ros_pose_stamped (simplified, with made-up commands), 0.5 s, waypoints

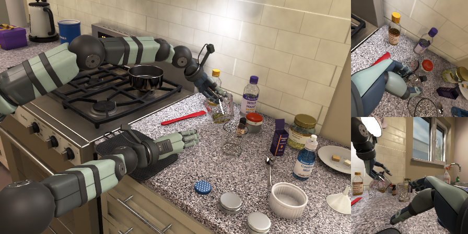R 568 340 93, 30 85 -44, 87 -5 49, 81, tips 13 -10 103, 18 89 104, 3 90 105, -11 90 102. L 698 536 150, 82 -33 -46, 2 -80 60, 33, tips 13 -13 105, 18 -60 105, 4 -58 105, -10 -59 102. Camera 572 -395 581, -3 87 -49, 100 7 7
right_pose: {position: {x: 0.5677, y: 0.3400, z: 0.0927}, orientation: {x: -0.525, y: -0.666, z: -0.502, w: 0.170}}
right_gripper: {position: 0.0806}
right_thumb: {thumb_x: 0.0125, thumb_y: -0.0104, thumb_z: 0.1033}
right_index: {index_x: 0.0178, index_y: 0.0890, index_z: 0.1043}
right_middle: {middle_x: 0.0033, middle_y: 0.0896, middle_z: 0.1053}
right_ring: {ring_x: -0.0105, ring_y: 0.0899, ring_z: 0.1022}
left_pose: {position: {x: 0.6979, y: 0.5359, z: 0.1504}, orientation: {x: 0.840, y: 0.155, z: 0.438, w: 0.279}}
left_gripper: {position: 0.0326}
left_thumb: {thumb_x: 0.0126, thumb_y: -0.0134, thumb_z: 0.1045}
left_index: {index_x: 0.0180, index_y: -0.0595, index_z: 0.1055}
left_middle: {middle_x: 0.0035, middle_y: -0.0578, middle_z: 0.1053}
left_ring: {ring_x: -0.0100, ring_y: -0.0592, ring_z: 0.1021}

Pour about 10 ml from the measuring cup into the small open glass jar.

right_pose: {position: {x: 0.5674, y: 0.3400, z: 0.0929}, orientation: {x: -0.525, y: -0.666, z: -0.502, w: 0.170}}
left_pose: {position: {x: 0.6963, y: 0.5412, z: 0.1543}, orientation: {x: 0.829, y: 0.160, z: 0.439, w: 0.308}}
left_gripper: {position: 0.0174}
left_thumb: {thumb_x: 0.0129, thumb_y: -0.0486, thumb_z: 0.0925}
left_index: {index_x: 0.0171, index_y: -0.0391, index_z: 0.0993}
left_middle: {middle_x: 0.0038, middle_y: -0.0468, middle_z: 0.1013}
left_ring: {ring_x: -0.0098, ring_y: -0.0538, ring_z: 0.1011}
